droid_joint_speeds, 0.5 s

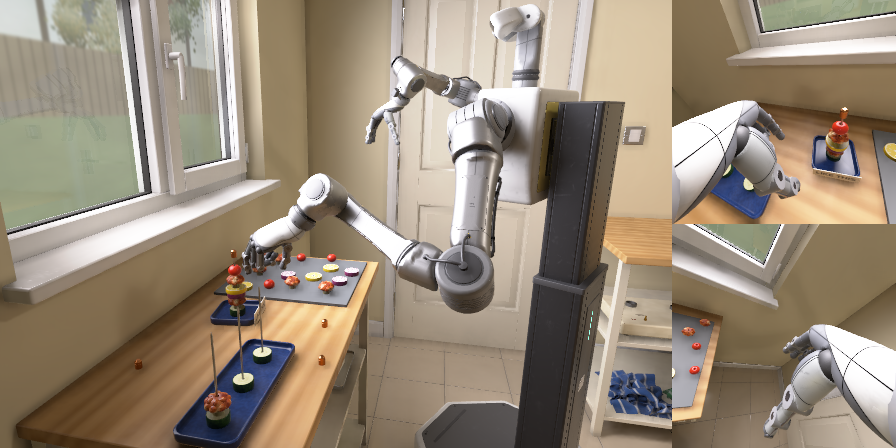R joints 91 50 -58 111 -111 96 -104, 559 -59 429, 0 0 -100, 100 0 0, 104, tips 9 -10 133, 25 112 135, 7 113 135, -11 113 131. L joints -25 40 24 131 20 -79 80, 383 612 181, 39 -14 -91, -35 -94 0, 44, tips 12 -10 134, 16 -91 136, 7 -47 80, -11 -44 71. Torso joints 787. Base. Camera -397 1192 536, 67 -70 -26, -73 -69 -1

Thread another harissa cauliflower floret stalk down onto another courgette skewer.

[0.00, 0.00, 0.00, 0.00, 0.00, 0.00, 0.00, 0.00, 0.000, 0.000, 0.000, 0.000, 0.000, 0.000, 0.000, 0.000, 0.000, 0.000, 0.000, 0.000, 0.31, -0.14, -0.56, -0.05, -0.39, -0.02, 0.06, 0.58, 0.000, 0.000, 0.000, 0.000, 0.000, 0.000, 0.000, 0.000, 0.000, 0.000, 0.000, 0.000, -0.002, 0.000, 0.000, 0.000]
